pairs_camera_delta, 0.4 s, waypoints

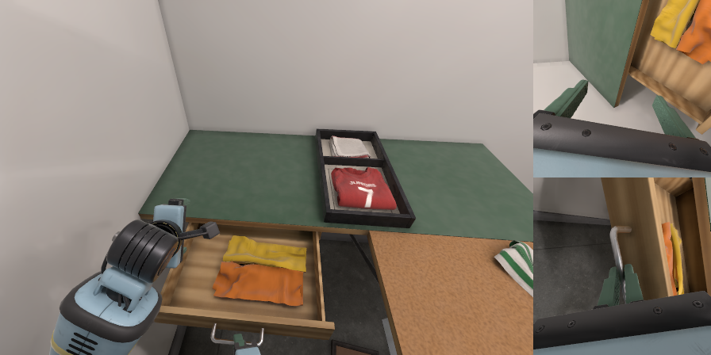R -69 397 585, -28 -3 96, 5 -100 -2, 10. L -193 112 561, -8 3 100, -6 100 -3, 100. Base. Head 5 42. Camera 1412, 0 -74 -67

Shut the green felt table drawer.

R: position x=+14 y=-107 z=+121 rotation rx=+0.3 ry=+0.2 rz=+0.3 grip=-10 | L: position x=+0 y=-1 z=+1 | base forward=+0 left=+0 turn_left=+0.0 | head pan=+0.0 tilt=-0.2
